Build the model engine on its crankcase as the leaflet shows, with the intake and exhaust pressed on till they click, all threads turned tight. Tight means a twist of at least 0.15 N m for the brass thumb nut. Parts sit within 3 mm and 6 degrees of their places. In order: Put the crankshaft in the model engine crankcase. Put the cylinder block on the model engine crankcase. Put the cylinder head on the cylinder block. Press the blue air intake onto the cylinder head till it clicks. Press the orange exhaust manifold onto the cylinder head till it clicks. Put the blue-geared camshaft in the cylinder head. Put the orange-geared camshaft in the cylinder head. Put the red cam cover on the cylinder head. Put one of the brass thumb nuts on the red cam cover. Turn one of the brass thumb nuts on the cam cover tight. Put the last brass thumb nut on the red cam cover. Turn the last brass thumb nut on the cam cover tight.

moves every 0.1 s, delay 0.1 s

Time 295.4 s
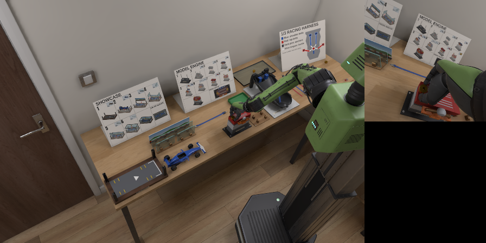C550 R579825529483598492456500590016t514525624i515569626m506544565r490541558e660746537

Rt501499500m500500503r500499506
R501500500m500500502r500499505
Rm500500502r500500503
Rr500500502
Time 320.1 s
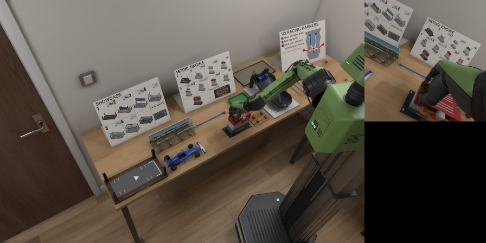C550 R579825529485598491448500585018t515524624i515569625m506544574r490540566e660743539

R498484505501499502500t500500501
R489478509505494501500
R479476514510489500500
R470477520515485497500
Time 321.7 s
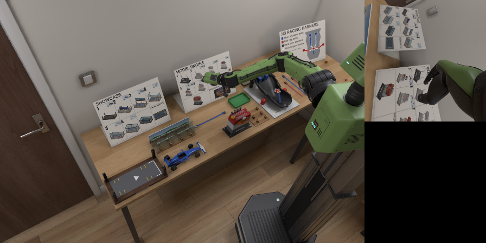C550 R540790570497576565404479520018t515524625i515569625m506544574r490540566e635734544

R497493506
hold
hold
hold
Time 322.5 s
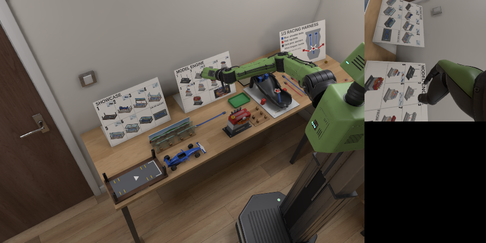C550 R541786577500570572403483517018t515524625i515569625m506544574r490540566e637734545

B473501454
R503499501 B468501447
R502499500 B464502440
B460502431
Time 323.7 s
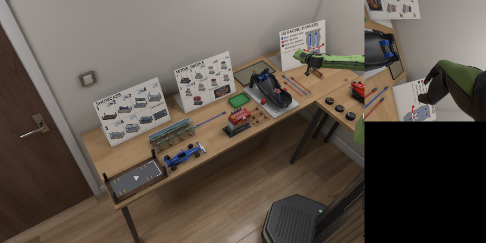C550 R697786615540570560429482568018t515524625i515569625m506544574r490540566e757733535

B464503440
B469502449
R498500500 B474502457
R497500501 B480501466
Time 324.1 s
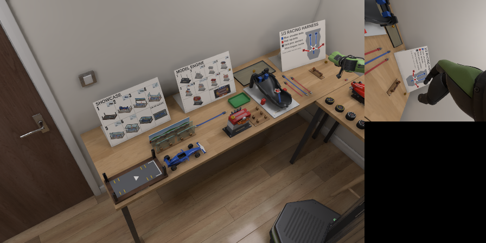C550 R747786607550570551443482580018t515524625i515569625m506544574r490540566e791733517

R496500501 B486501476
B492501487
R496500501 B498501494
B505501495
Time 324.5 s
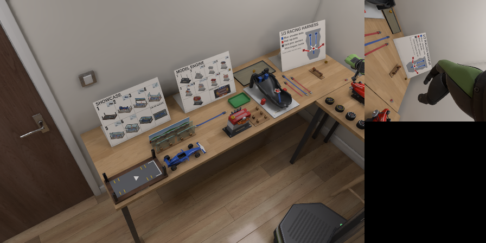C550 R767786601554570547449482584018t515524625i515569625m506544574r490540566e804734508

B513501490
B521500484
B529500477
R500501501 B536500472
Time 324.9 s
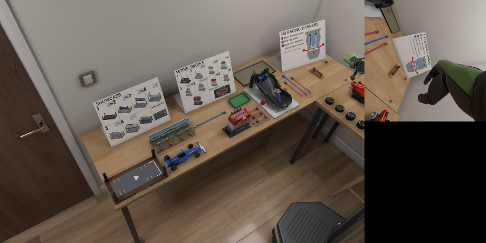C550 R766785603555570546451482585018t515524625i515569625m506544574r490540566e801734510

B543499469
B548499465
B554498462
R500500501 B559498459
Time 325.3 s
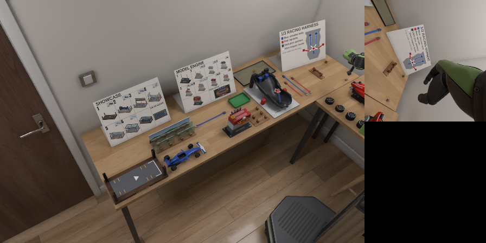C550 R768786613558570542457482589018t515524625i515569625m506544574r490540566e796734517

B563497458
B566497456
B569496454
B571496454
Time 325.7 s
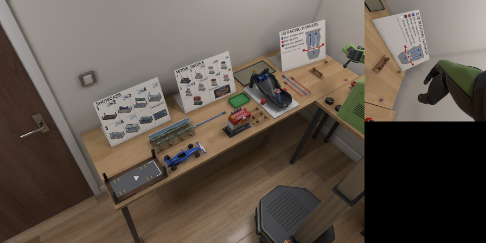C550 R773786626563570535468482593018t515524625i515569625m506544574r490540566e790734528

B571496456
B571496457
B571496457
B569496459
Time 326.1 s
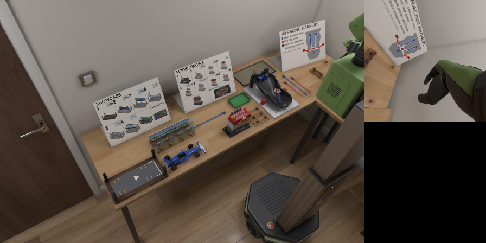C550 R782786641567570525482482597018t515524625i515569625m506544574r490540566e784734541

B567497461
B562497464
B558497466
B554498469
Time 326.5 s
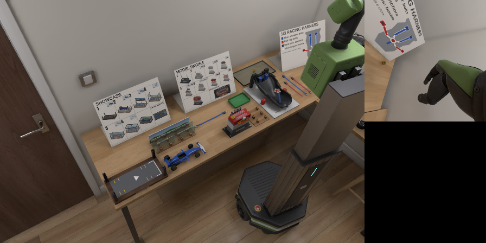C550 R790786655570570517494483598018t515524625i515569625m506544574r490540566e780734555

B548498473
B542498475
B535498480
R500499498 B528499486
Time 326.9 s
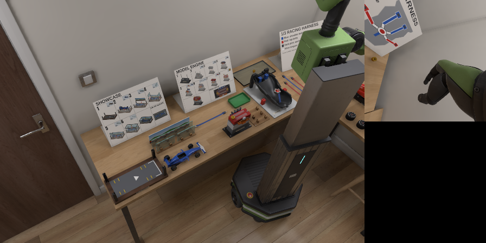C550 R798786664571570510503483598018t515524625i515569625m506544574r490540566e779734565

R499499499 B521499490
B513499493
B506499496
hold
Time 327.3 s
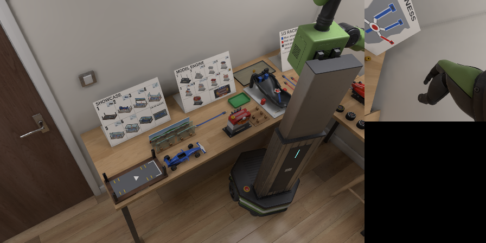C550 R800786669571570507507483598018t515524625i515569625m506544574r490540566e777735571

hold
hold
hold
hold
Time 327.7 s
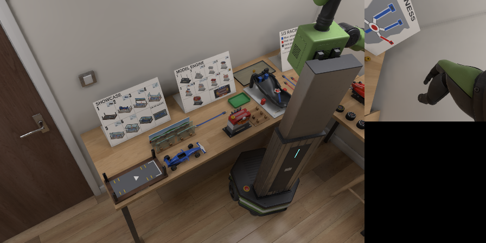C550 R800786668571570508507482598018t515524625i515569625m506544574r490540566e777735571

hold
hold
B500500500
hold
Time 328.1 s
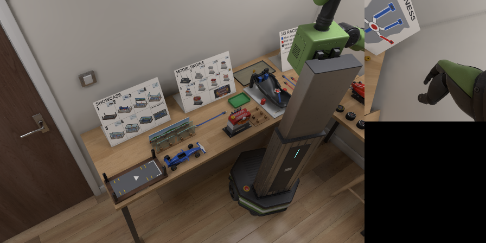C550 R800786668571570507507482598018t515524625i515569625m506544574r490540566e778735570

hold
hold
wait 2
B495500498
B489500496
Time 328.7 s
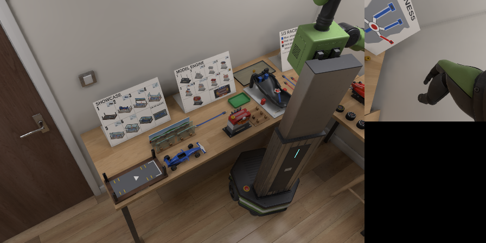C550 R800786668571570507507482598018t515524625i515569625m506544574r490540566e778735571

B487500493
hold
hold
hold
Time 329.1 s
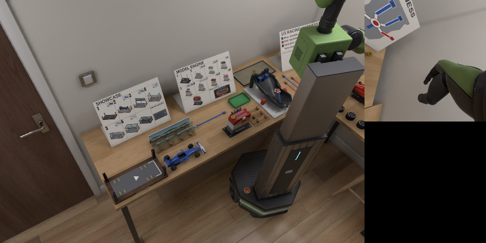C550 R804785661571570507508482598018t515524625i515569625m506544574r490540566e779735565

hold
hold
hold
hold
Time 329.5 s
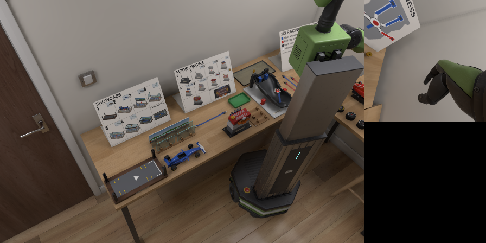C550 R803786663571570506508483598018t515524625i515569625m506544574r490540566e779735565

hold
hold
hold
R500502500
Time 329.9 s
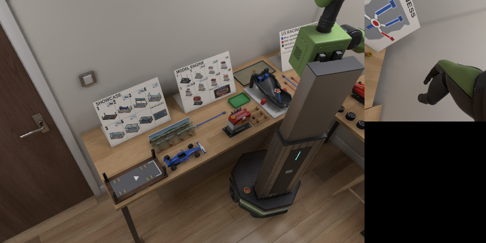C550 R803786663571570507508483598018t515524625i515569625m506544574r490540566e779735565

R500506499e500506500
R500510499e501510500
R500514500e501514500
R499518501e500519500
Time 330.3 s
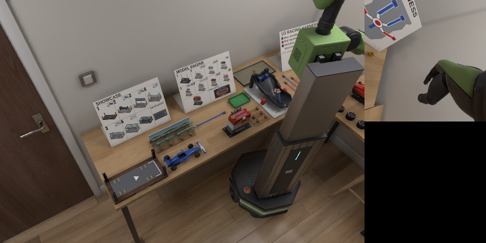C550 R803789663571570507508483598018t515524625i515569625m506544574r490540566e779737565

R499522500e499523500
R499525500e499525500
R500527500e498526500
R500525500e499525500
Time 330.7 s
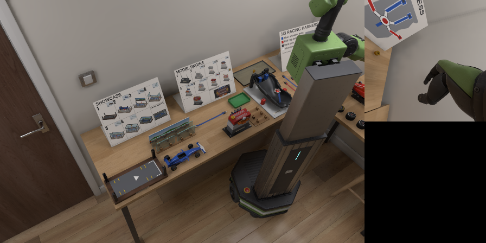C550 R803799663571570506508483598018t515524625i515569625m506544574r490540566e779747565

R500523500e500523500
R500521500e500521500
R499523500e500523500
R499523500e499523500
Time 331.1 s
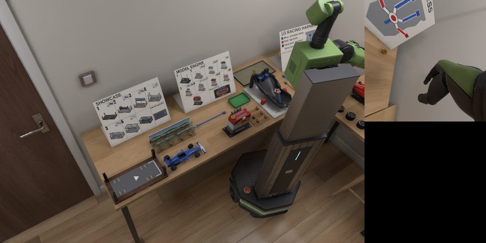C550 R803810663571570506508483598018t515524625i515569625m506544574r490540566e778757565

R500522500e500522500
R500522500e500522500
R499523500e500523500
R499523500e500523500
